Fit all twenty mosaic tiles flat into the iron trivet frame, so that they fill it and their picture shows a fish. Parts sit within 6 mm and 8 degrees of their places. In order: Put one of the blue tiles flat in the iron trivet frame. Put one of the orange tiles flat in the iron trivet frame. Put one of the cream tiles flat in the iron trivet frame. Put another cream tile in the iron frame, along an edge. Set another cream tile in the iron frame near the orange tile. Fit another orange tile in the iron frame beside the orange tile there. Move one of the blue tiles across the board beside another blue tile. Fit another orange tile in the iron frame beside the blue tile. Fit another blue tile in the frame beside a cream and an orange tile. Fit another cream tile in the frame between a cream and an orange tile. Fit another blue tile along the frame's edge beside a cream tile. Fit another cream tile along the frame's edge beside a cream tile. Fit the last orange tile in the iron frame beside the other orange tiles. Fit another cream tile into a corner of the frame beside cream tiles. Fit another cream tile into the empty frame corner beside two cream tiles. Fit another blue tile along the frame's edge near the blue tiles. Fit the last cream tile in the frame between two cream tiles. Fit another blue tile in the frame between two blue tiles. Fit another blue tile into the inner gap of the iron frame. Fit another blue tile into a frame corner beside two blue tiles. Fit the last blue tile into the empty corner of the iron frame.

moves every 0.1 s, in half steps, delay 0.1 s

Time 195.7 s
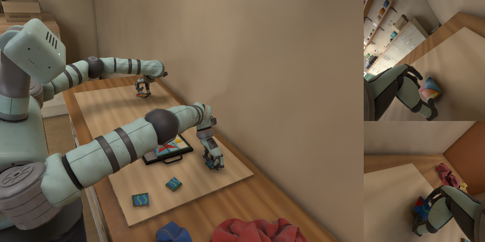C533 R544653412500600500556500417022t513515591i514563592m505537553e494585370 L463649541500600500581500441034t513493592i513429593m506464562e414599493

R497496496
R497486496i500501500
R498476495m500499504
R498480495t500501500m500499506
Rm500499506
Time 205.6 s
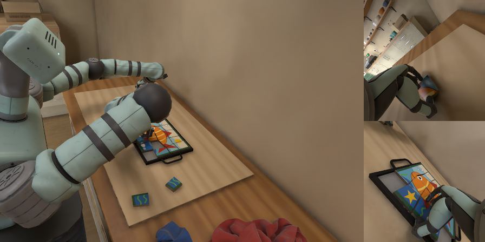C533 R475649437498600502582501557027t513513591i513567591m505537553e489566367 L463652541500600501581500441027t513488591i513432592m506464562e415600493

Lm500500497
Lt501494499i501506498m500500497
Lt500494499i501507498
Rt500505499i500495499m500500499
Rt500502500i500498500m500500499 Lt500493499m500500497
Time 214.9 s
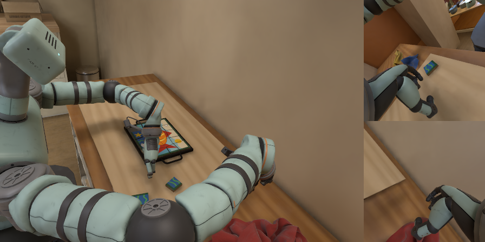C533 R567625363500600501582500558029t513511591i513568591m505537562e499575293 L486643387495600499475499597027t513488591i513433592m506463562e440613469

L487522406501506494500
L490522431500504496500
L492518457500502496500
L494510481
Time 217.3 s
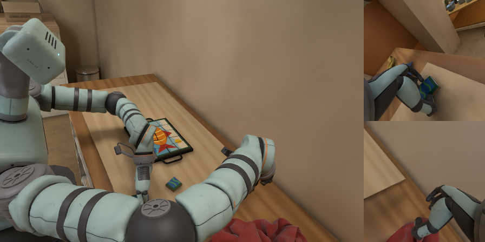C533 R567625363500600501582500558029t513511591i513568591m505537562e499575294 L484652367500600500479500598023t514486591i514438591m506463557e447618454

L497494501m500500497
L496492500
L496488500
L496482503m500499498
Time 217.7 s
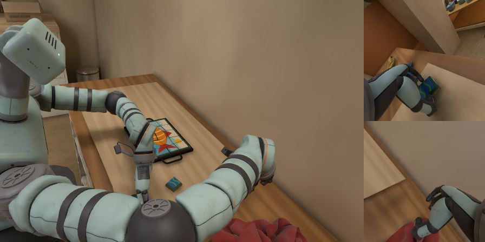C533 R567625363500600501582500558029t513511591i513568591m505537562e499575294 L484651367500600500479500598023t514486591i514438591m506463555e447617454

L499476511500492500500
L498472520500480500500
L498470538500462500500
L499470552500448500500
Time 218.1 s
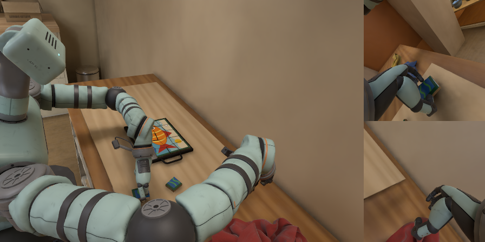C533 R567625363500600501582500558029t513511591i513568591m505537562e499575294 L484646371500600500468500595023t514486591i514438591m506462553e447614457

L498476558500442500500
L498482558500440500500
L500488559500438500500
L500494559500438500500
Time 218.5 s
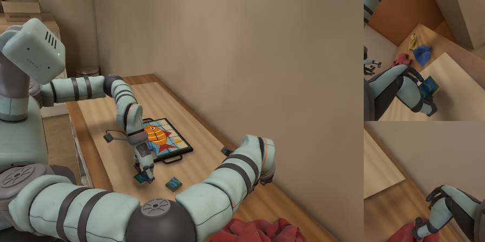C533 R567625364500600501582500558029t513511591i513568591m505537562e499575294 L485642383500600500430500571023t514486591i514438591m506462553e442606468

L500496559500438500500
L500496559502438501500
L500498559502438501500
L500498559500438500500
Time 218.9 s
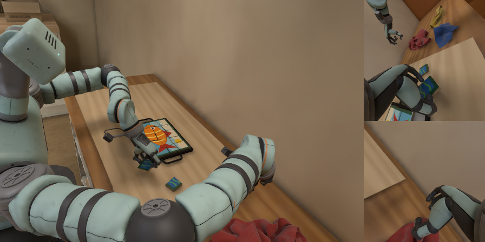C533 R567625363500600501582500558029t513511591i513568591m505537562e499575293 L485642397500600500405500531023t514486591i514438591m506462553e437598474

L498496558500438500500
L498496558499438502500
L499500556502442501500
L498506554502446501500e498484499
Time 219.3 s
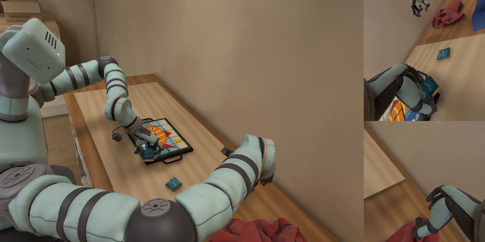C533 R567625363500600501582500558029t513511591i513568591m505537562e499575293 L486642410500600499401500485023t514486591i514438591m506462553e435591476

Re502496508 L499512540500458500500
L498514524500474500500
L499508511502488501500
hold
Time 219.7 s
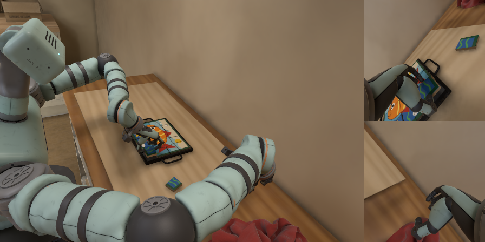C533 R567625363500600501582500558029t513511591i513568591m505537562e499574294 L486645417501600500409500459023t514486591i514438591m506462553e434588476

hold
hold
L496502503497498501500
L497508505496496500500
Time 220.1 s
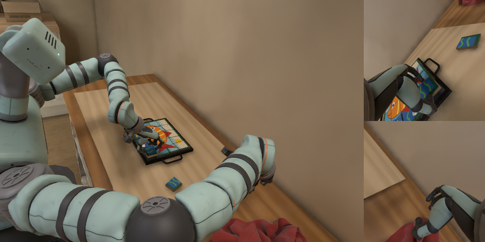C533 R567625363500600501582500558029t513511591i513568591m505537562e499575294 L486645417500600500409500458023t514486591i514438591m506462553e434588475

L498508504496498500500
L497504501
L497504501
L496506500
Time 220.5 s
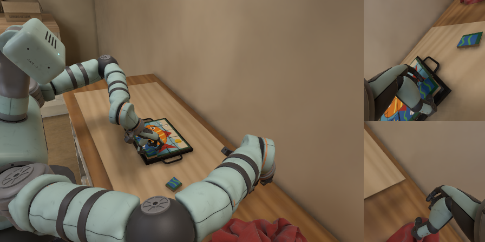C533 R567625364500600501582500558029t513511591i513568591m505537562e499575294 L486647418500600498410499457023t514486591i514438591m506462553e434590476

L496506498
L498504499
L497502501t499493498
hold
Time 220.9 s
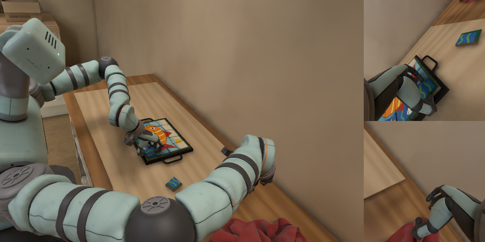C533 R567625363500600501582500558029t513511591i513568591m505537562e499575294 L486649418500600498410499457023t514486591i514438591m506462553e434591476

L497496501
hold
hold
L497496501501496498500
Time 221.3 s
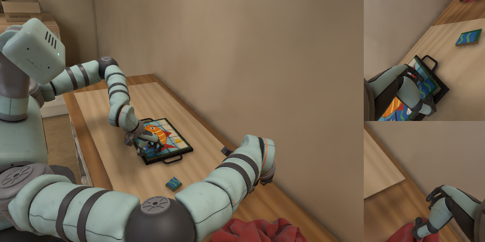C533 R567625363500600501582500558029t513511591i513568591m505537562e499575294 L486649418500600498410499457023t513486591i514438592m506462553e434591476

L497496501499494497500t500495499i501505499
Lt500498500i500502500
Lt500501500i500499500
L497490501t500502500i500498500
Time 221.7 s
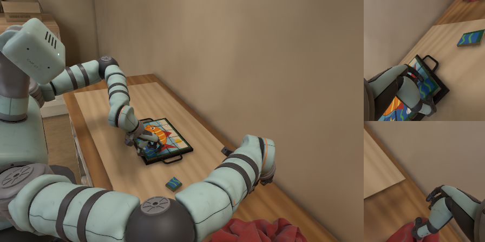C533 R567625363500600501582500558029t513511591i513568591m505537562e499575294 L486649418501600497411500455023t512486591i514438592m506462553e435591476

L498482499t500499500i500500499
L507476488500496500500t498503500i499496500m500501503
L517474473502492501500t499503500i499495500m500500505
L532476449502486501500m500500505
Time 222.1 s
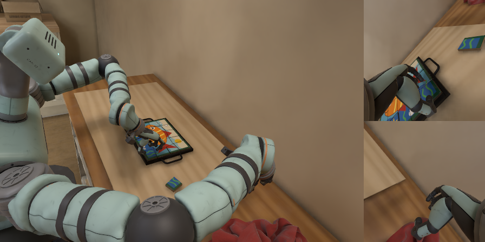C533 R567625364500600501582500558029t513511591i513568591m505537562e499575294 L487646416501600498412500453026t512487591i513435592m506463554e435589474

L545480429502480501500m500500505
L553494420502478501500t501501500m500501504
L555508416501476498500m500501504
L553518420501476498500
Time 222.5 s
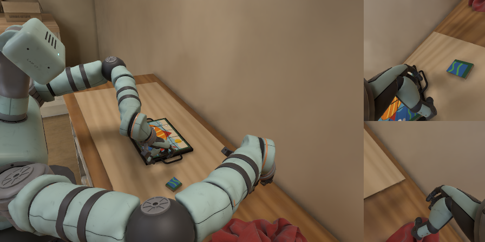C533 R567625363500600501582500558029t513511591i513568591m505537562e499575294 L498644400499600499420499440029t512490591i513432592m506463560e446583456

L548522428501480498500
L534520446501486498500
L521518466499490497500
L508510486
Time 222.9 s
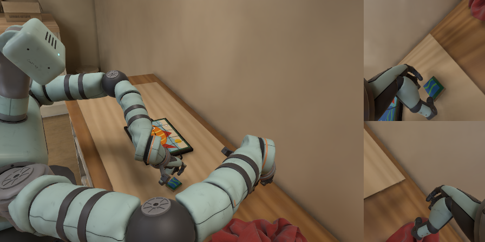C533 R567625363500600501582500558029t513511591i513568591m505537562e499574294 L508649386499600501429500429029t512490591i513432592m506464562e452587433

hold
L497496501500500500500
hold
hold
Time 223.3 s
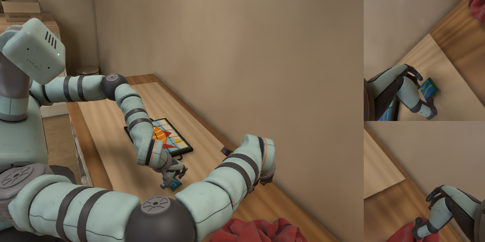C533 R567625364500600501582500558029t513511591i513568591m505537562e499574294 L509650385500600500430500428030t512490591i513432592m506464562e453589430

L499502502
L499508502498502499500e502522508
L497508501
L496504503500502500500t500499499i500503500
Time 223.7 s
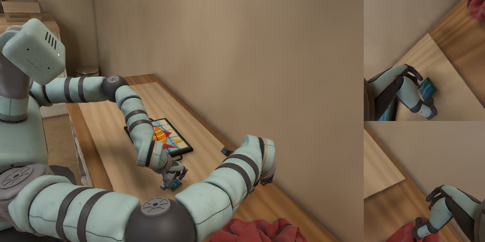C533 R567625363500600501582500558029t513511591i513568591m505537562e499575294 L509651385500600500430500429030t512490591i513432592m506464562e453590430

L497500501t501497499i501505500
Lt501496500
Lt501495500i501505500
Lt500498500i500501500
